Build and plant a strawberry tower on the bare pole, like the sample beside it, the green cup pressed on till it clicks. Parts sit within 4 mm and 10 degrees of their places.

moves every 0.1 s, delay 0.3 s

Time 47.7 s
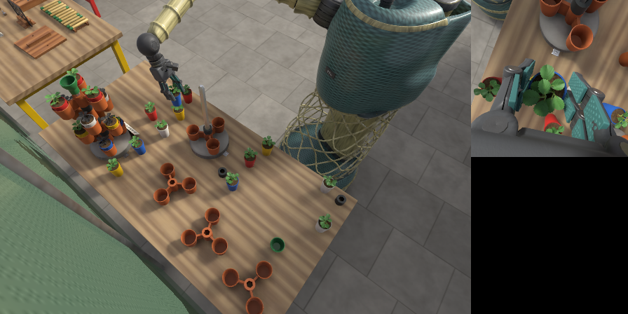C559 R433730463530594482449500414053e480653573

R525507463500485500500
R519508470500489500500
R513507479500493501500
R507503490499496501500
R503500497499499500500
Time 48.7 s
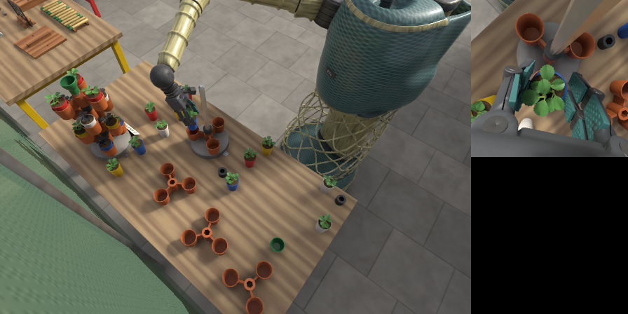C559 R452735435534594495485500401053e475654548

hold
hold
hold
R500507500
R500515500
R500521500
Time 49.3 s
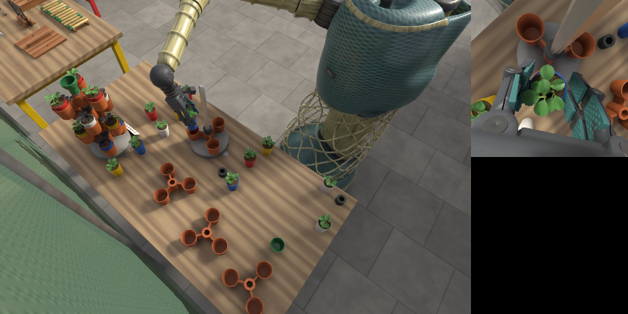C559 R452735435534594495485500401053e475654548

R500524500
R500525500
R500524500
R500519500
R501513500
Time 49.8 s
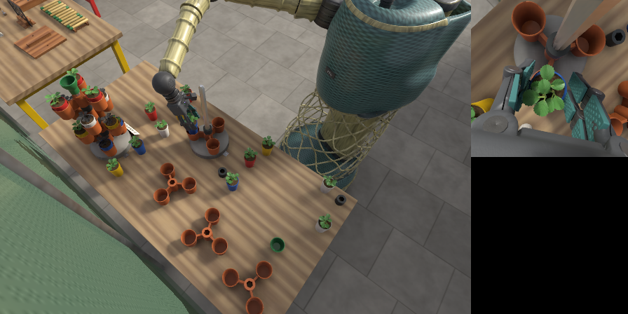C559 R452745435534594495485500401053e474658547

R501507500
R501502500501500501510
hold
R501499500500500500500
R500500500
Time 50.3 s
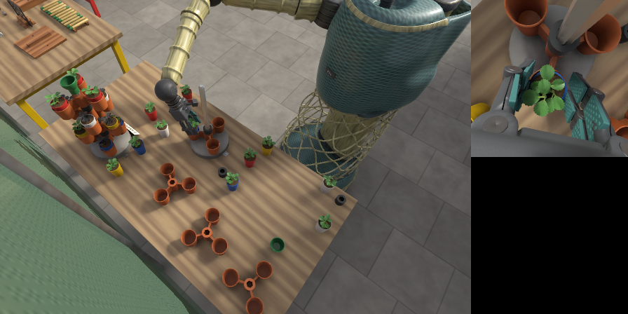C559 R452753435534594495485500401054e473662546

hold
hold
hold
R501487499
R500476499
R494470498500501502500
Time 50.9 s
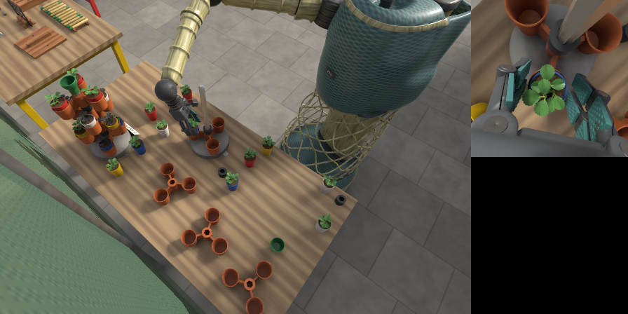C559 R452753436534594495485500401063e473662546

R486470496501502505500
R472477491502504509500
R459487487503507513511
R453494485504508515500
R451498485504508516500
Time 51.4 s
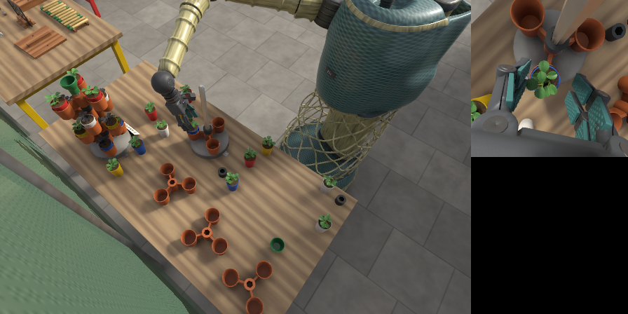C559 R449741435530595495483500401063e474656546

R450505485504508516500
R450512486505507516500
R449515487506508516500
R449513488506508516500
R450511490506508516500
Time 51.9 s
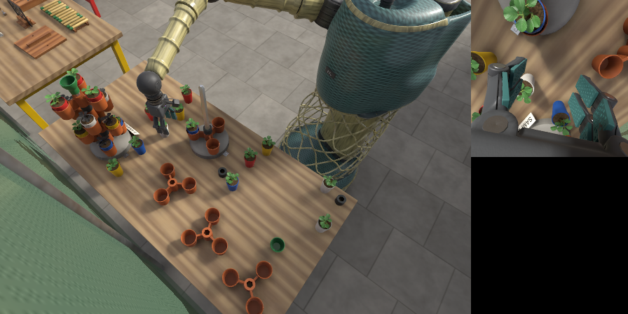C559 R424739427504600499470500405074e474651532

R454511490506508515500
R463510492505506512500
R474507494504504509500
R486503498502502506500
R496501499501501503500
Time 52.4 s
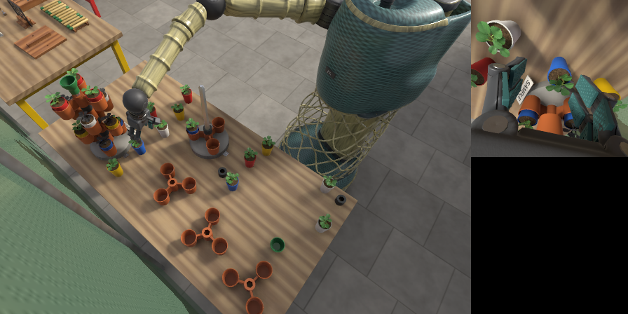C559 R396745421478597512455501410074e476656508

hold
hold
hold
hold
R496506502
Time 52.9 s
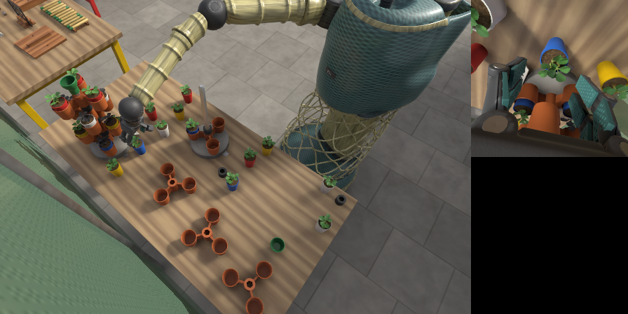C559 R389747419470594517452500412074e477659501

R492514503
R493520503
R496521502
R499520501
R500520500
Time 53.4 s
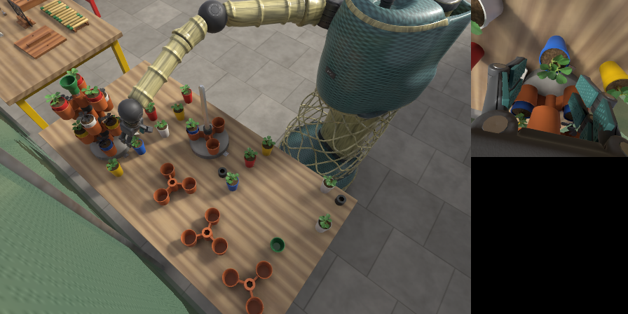C559 R387752420470594517452500412074e477662500

R500516500
R500512500
R501506500
R501501499
hold
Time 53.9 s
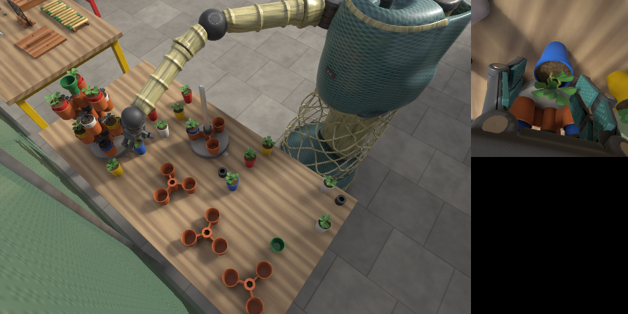C559 R386762420470594517452500412074e477669498

R500499500500500500477
hold
hold
hold
hold
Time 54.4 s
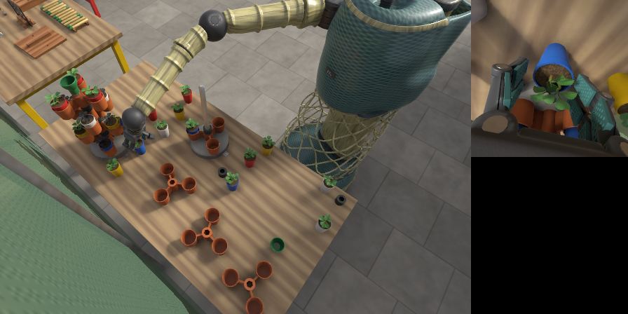C559 R386763420470594517452500412061e477670498

hold
R501498499
R501491499
R500483500
R500475500
R500472500
R500473500
R501479501
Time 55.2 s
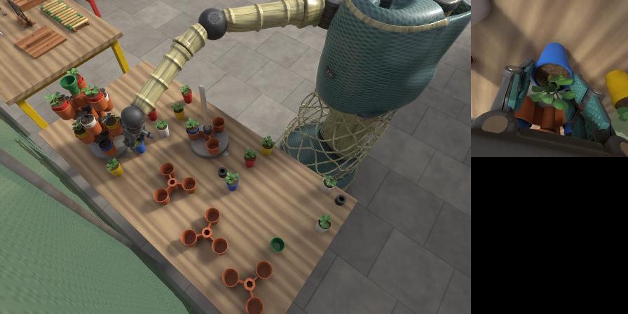C559 R386759420470594517452500412053e477668498

R501488500
hold
hold
R500500500
R502499500
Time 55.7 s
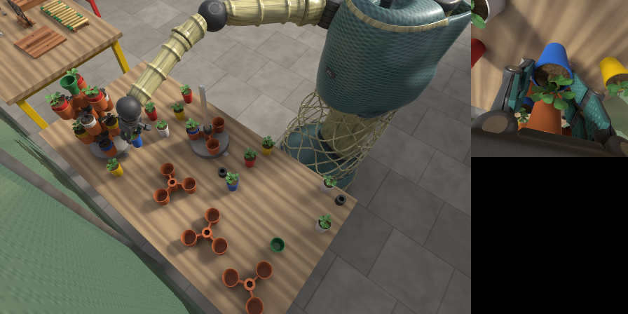C559 R386747420470594517452500412053e477661500

R510495497500501500500
R519491493500503501500
R531486489501505501500
R540484487501505501500
R544484486501505501500
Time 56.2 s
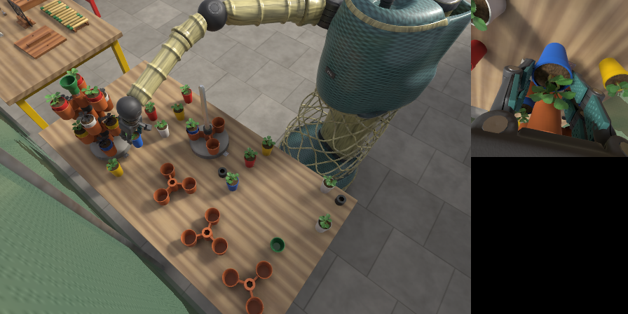C559 R388747420470594517451500413053e477660501

R546485486501506500500e506474500
R547487485500505500500e506475498
R547490485500504500500
R549492487500505499500
R549492488500505499500
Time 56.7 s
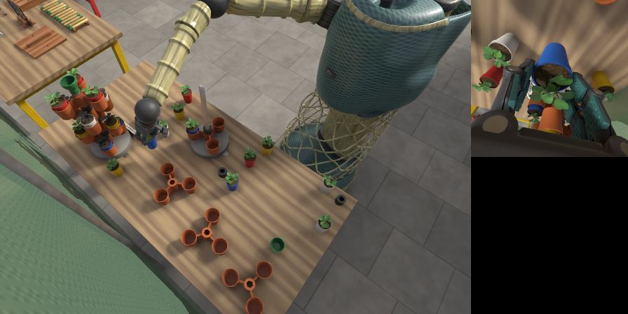C559 R409739413470593521443500418053e479646503

R549492488500505499500
R549492489500506499500
R549493491500507499500
R550493493500508498500
R550495500499509498500
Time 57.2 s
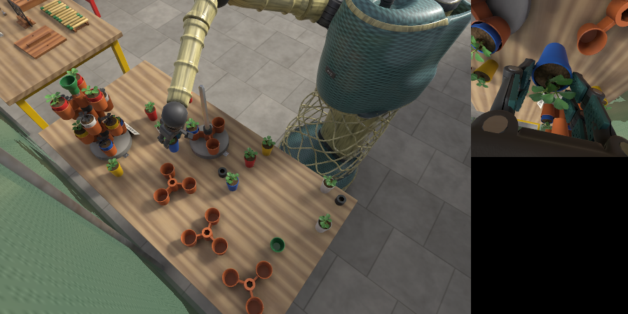C559 R435735407471593523436499423053e482636501

R548498509499509499500
R541503520499509499500
R534507526500508498500
R524507525500505498500
R515505519500503499500
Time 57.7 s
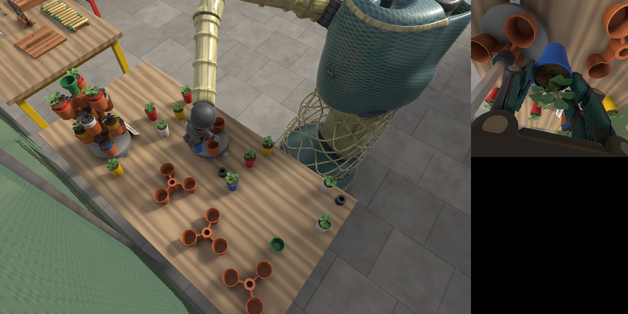C559 R462732406476593526425499434053e485628501

R507503510500502499500
hold
hold
hold
R501507501
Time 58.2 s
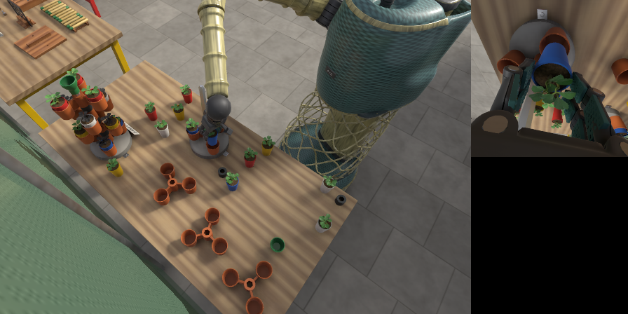C559 R474735417479594527420499440053e484625509

R501515501
R500521501
R500524500
R501524500
R501523500
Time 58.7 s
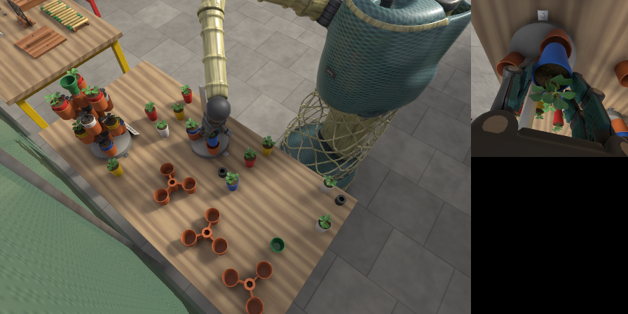C559 R474739418480594527420500441053e484627508

R500518500
R500514500
R500507500
R501502500500500500510
hold
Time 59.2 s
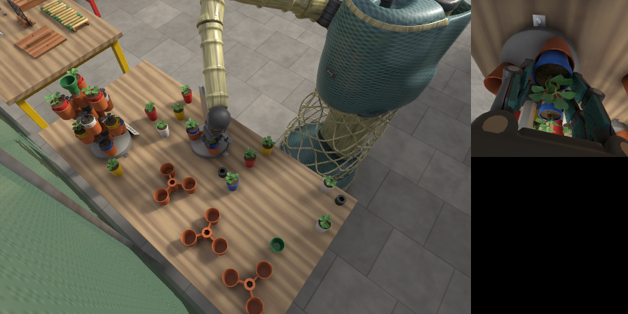C559 R474751418480594528420500441053e482634505

hold
hold
hold
hold
R500488500
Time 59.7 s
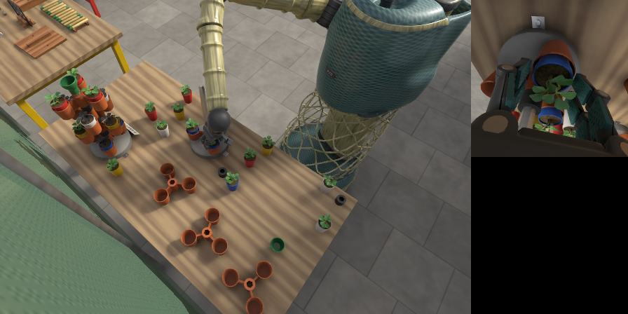C559 R474753418480594528419500441063e482635504

R500477499
R503471495499501500500
R507471489498503499500
R513477476496506497500
R520487465494508495511
R524495458492509495500
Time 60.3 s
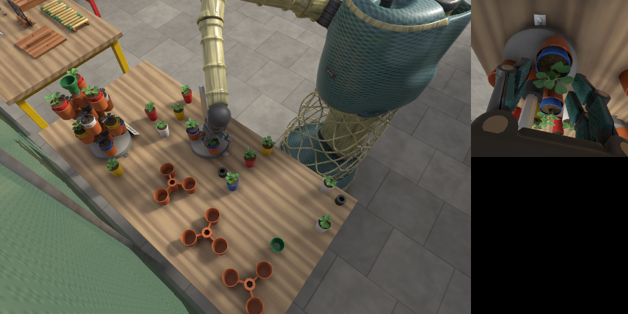C559 R475745417480594527419500441063e483631506

R524499456491510495500
R523506456491511495500
R520515457490511496500
R519520458490511497500
R518519462491509497500
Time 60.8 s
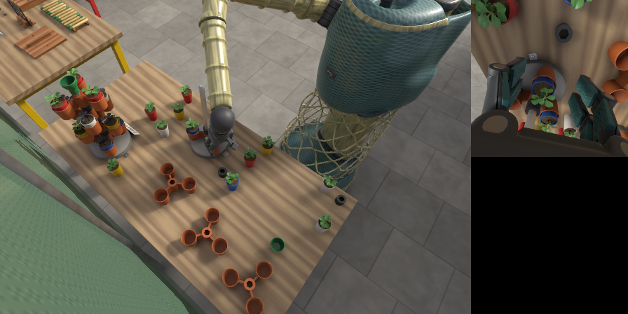C559 R485738398491598518411500454074e485632498

R515514470492506498500
R511511480494504499500
R506506490497502499500
R502502497
hold
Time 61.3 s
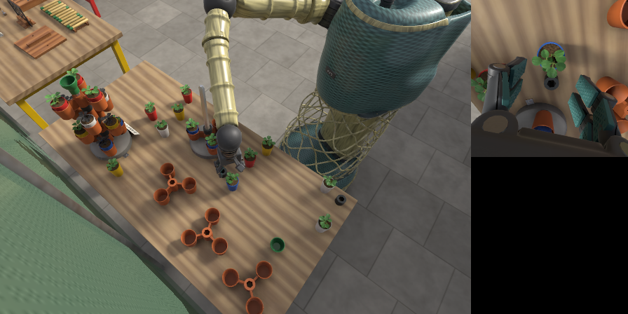C559 R495747377499600503404500471074e486641486

hold
R501511500499500500500
R502522499
R502528499
R501526499
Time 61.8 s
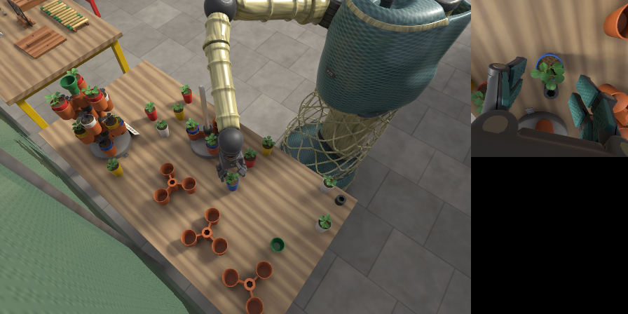C559 R497749374500600500404500472074e486643484

R500523500
R500516500
R500509500
hold
hold
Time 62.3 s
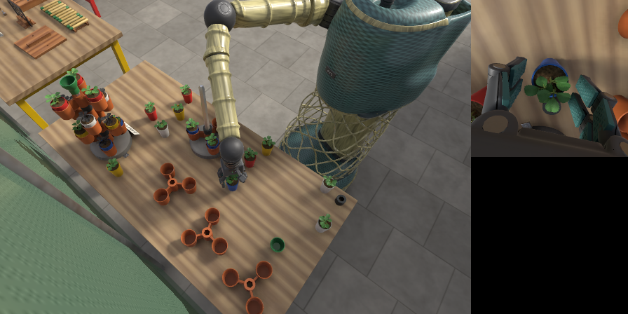C559 R497762374500600500404500472074e486650482

R500500501500500500477
hold
hold
hold
hold
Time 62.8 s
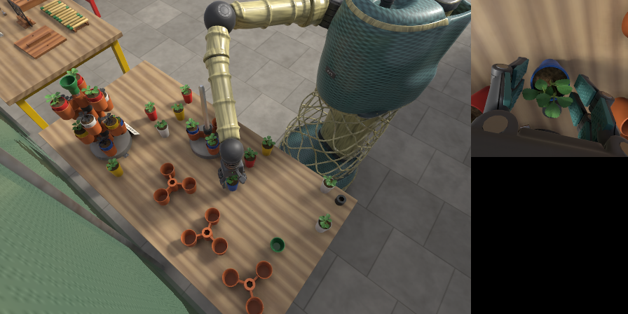C559 R497764374500600500404500472061e486652481

hold
R501498500
R501491500
R500482500
R500475500
R500472500
R500474499
R501479500
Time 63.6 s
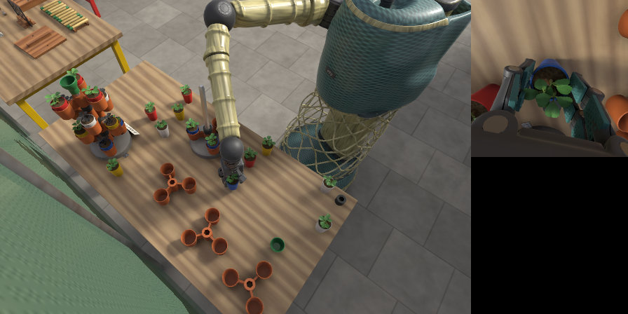C559 R498760374500600499404500472053e486649482

R501488500
hold
hold
R500500500
hold
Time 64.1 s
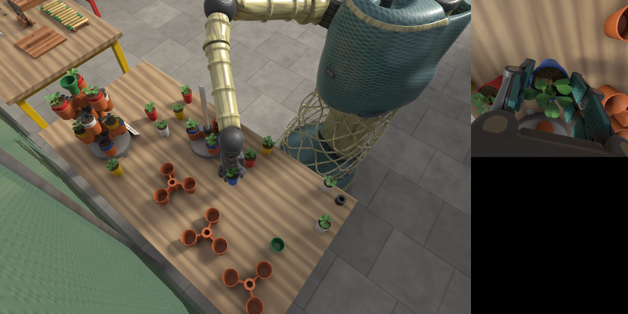C559 R498748374500600499404500472053e486643485

R501496505
R503491513500502501500
R506485524500504501500
R508479533500505500500
R508475539500505499500
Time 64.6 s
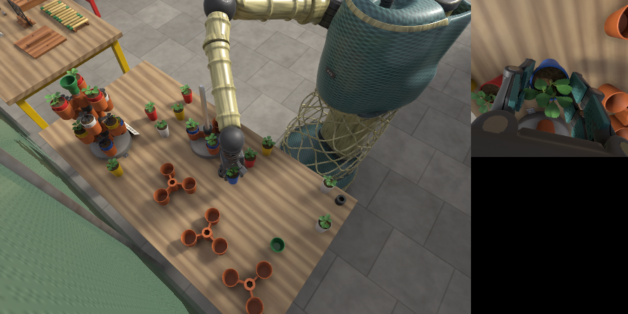C559 R498747375500600500404500473053e486642485

R508474542501505499500
R507474543501506500500
R506475543501506500500
R503476544502505500500
R499479545502506499500
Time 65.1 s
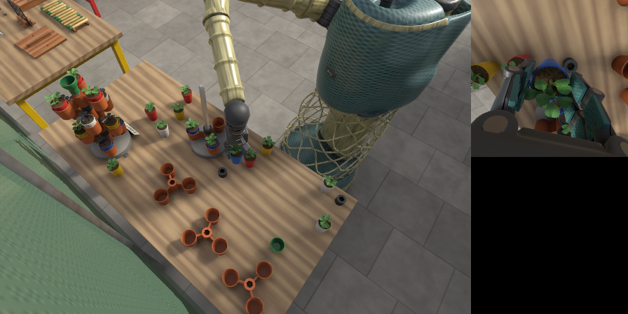C559 R502735395500600499402499482053e484630502

R496484547501507499500
R494491549501507500500
R493497549501508500500
R492502549501510499500
R487507546500510499500
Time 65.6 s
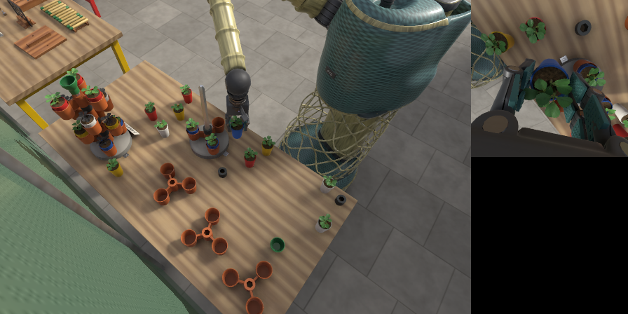C559 R502724420499600500400499494053e484620527

R479513542500509500500
R471518531500507500500
R465520516501505500500
R466519505501503500500
R474514499e494513499
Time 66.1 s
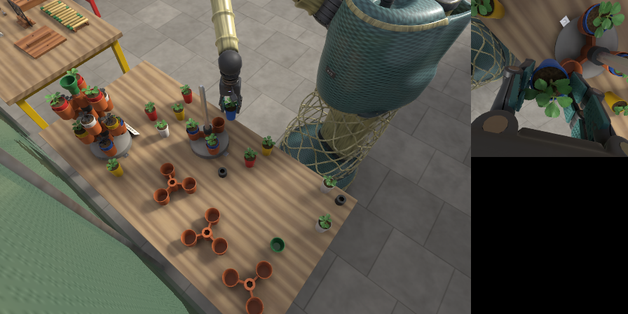C559 R494728445500600500401500511053e486621553

R485508498
R494503498
hold
hold
hold
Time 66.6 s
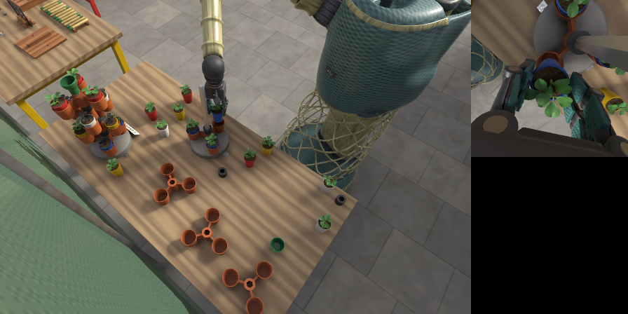C559 R480736447500600500401500515053e483628557

R501507501500501501500
R501515500
R501521500
R501523500499500500500
R500523500
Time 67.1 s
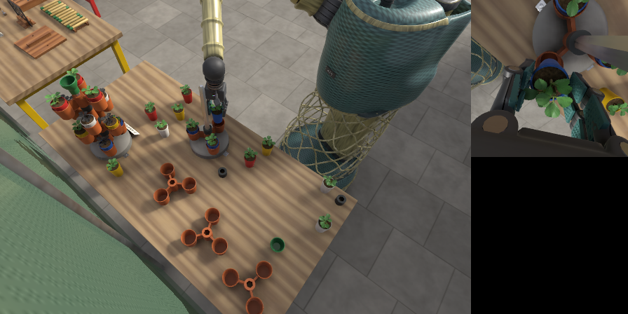C559 R480738447499600500401499516053e483628556

R500522500
R500518499
R501514499
R501507500
R500501500500500500510
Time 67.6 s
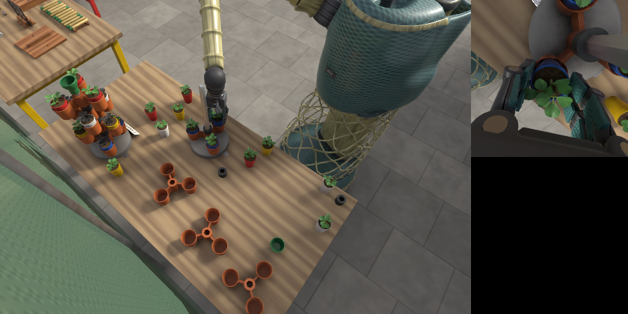C559 R480751447500600500401500516053e480634553

R500499500
hold
hold
hold
hold
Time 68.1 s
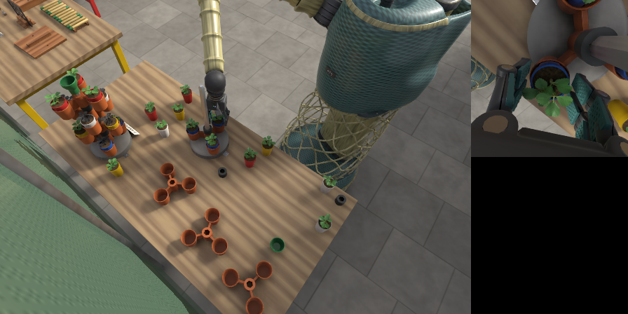C559 R480754447500600500401500516063e479635552

R500488500
R500476500
R501468502500499500500
R500465504499498499500
R499461508499496500500
R498458513498494500500e511490530
R499456516498493500500
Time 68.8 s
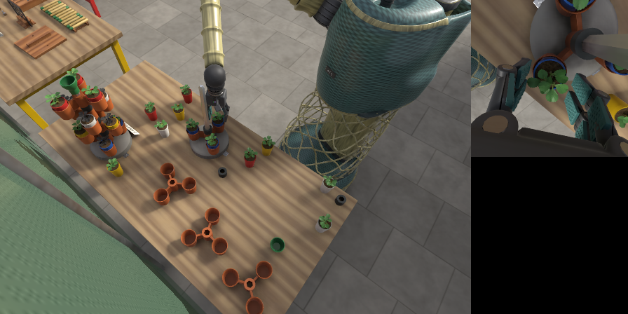C559 R480745448499600499401500515063e481631555

R497455518497492500521
R491454515497491500500
R483456511497491500500
R471464501496492500500
R461473491496493499500
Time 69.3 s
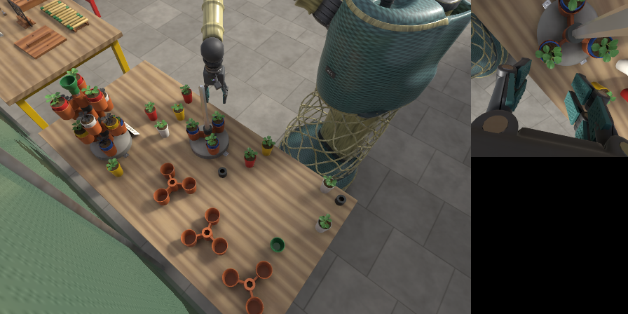C559 R479721455500600494400500503063e488625572

R456485484497494499500
R455494478498496500500
R456501475498497500500
R456506472497497500500
R458511470497497501500
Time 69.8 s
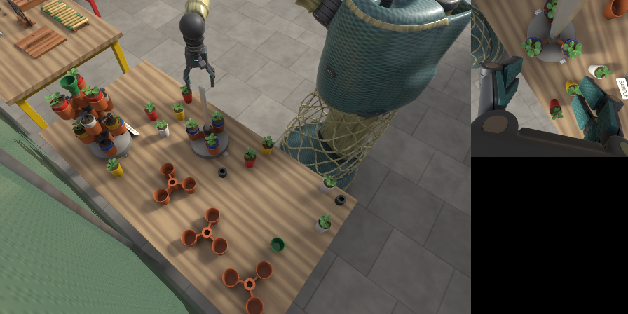C559 R462704454502599487401501488084e490625576

R461516469497496501500
R465521467496495501500
R469526466496495500500
R473530467496495500500
R475532466496494501500
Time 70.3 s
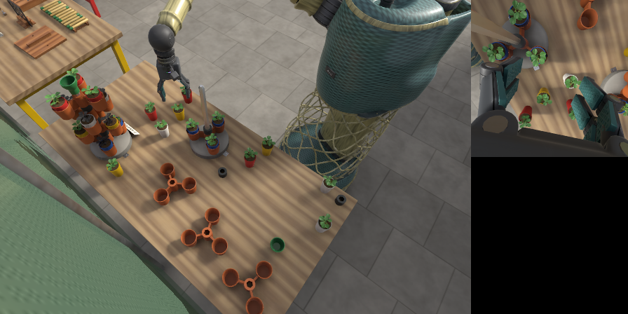C559 R438707439504598483402501481084e482630558

R479534465496494500500
R483537465496494500500
R486539465496494500500
R489539465497494500500
R495538463497495500500
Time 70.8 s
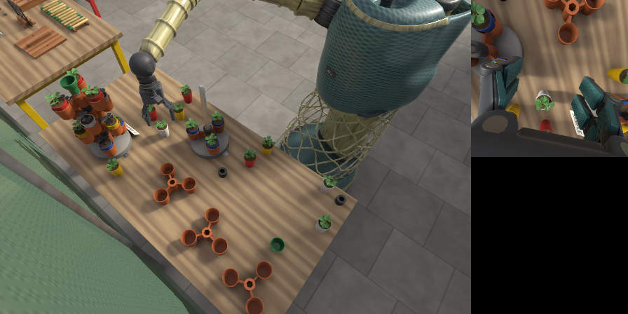C559 R423723420508597477405501470084e476645537

R500538462496496500500
R507536464496496500500
R514532467497497500500
R516524474498498500500
R515516483
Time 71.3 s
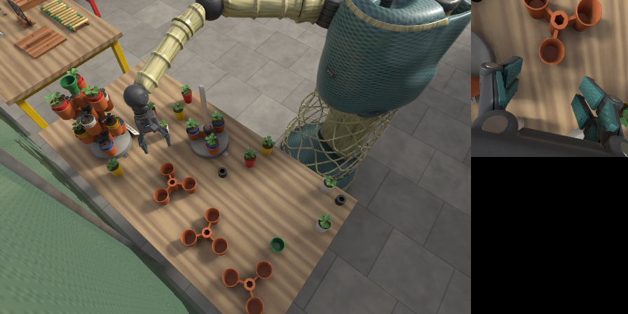C559 R418744401513595472408501460084e474662516

R509507492
hold
hold
R501510499
R502520498499500500500
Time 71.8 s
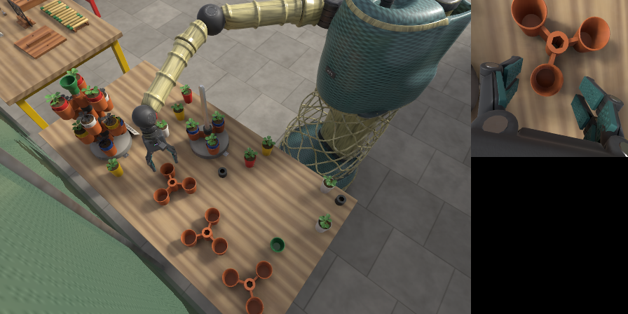C559 R425755389515594470410500456084e475670508

R502525498
R500523499
R501520500
R501515500
R500508500
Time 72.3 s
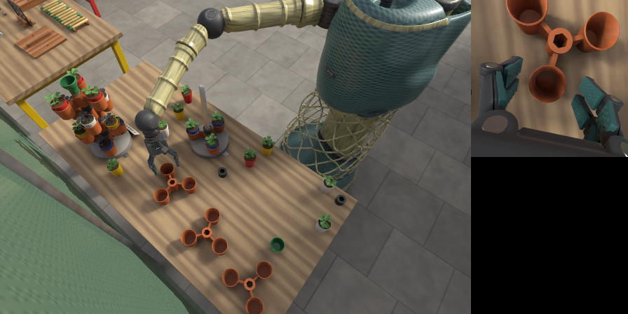C559 R425762388515594469410500456084e475674507

hold
hold
R500499500500500500460
R500500500500500500460
R500500500500500500460
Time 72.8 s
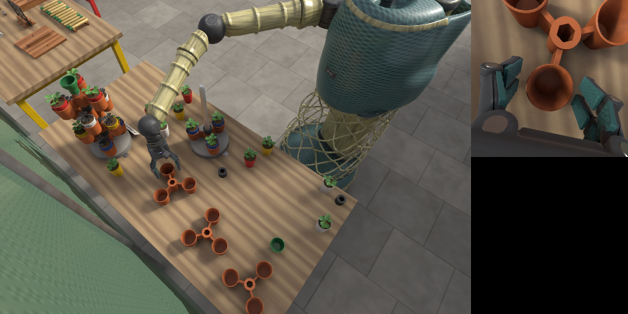C559 R426769388515594469410500457084e475679506

R501499500500500500460
R501499500500500500490
R500499500500500500490
R500499500500500500490
hold
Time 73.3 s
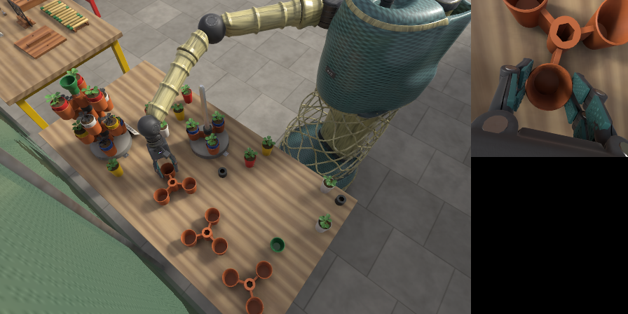C559 R426769388515594469410500456058e475678506

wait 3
R500488500
R501475501500502500500
R504466505499507500500
R508463510499512499500
R510464513499515499500
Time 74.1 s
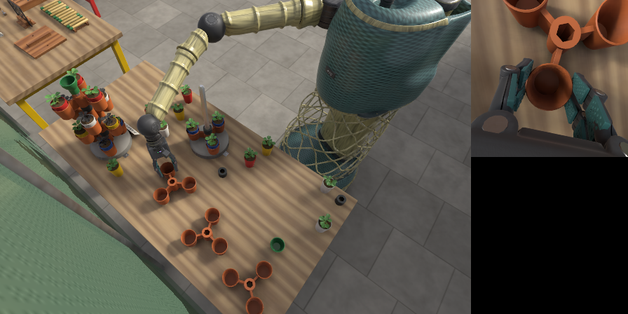C559 R425766388514594469410500457058e475677506

R510466513499516499500
R511468513500516499500
R511468514500517499500e503464522
R512469514499518499500e505462521
R511469514499518499500
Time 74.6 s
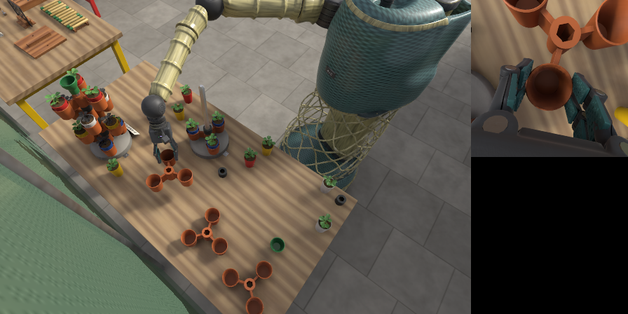C559 R430747394506594465402499482058e474661519

R512469513499518500500
R512469512499518500500
R513469510500518500500
R514470509500518499500
R514471506499518500500
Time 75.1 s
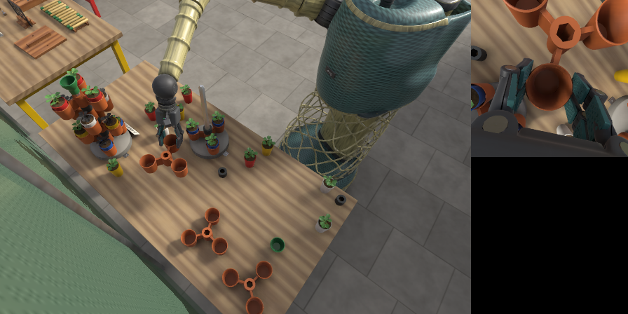C559 R436730402493593464401500517058e477640530

R514471505499518500500
R516471503500518500500
R517472501500518500500
R517472499500518500500
R517472499500518500500
